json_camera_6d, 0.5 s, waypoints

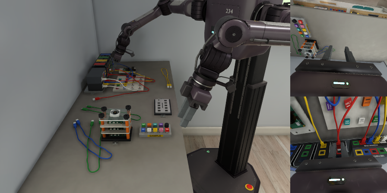R -217 -196 1566, -37 81 45, -4 47 -88, 13. L 117 68 698, -35 83 44, 0 46 -89, 40. Base. Camera 640, -3 -88 -47
{"right": {"position": [-0.217, -0.196, 1.566], "rotation": [0.927, 0.344, 0.147, -0.036, 0.473, -0.881], "gripper": 0.013}, "left": {"position": [0.117, 0.068, 0.698], "rotation": [0.937, 0.313, 0.158, -0.005, 0.464, -0.886], "gripper": 0.040}, "base": [0.000, 0.000, 0.000]}

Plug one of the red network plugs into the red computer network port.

{"right": {"position": [-0.225, -0.196, 1.567], "rotation": [0.929, 0.342, 0.144, -0.037, 0.471, -0.881], "gripper": 0.000}, "left": {"position": [0.117, 0.069, 0.698], "rotation": [0.937, 0.313, 0.159, -0.005, 0.465, -0.886], "gripper": 0.040}, "base": [-0.001, -0.001, -0.001]}
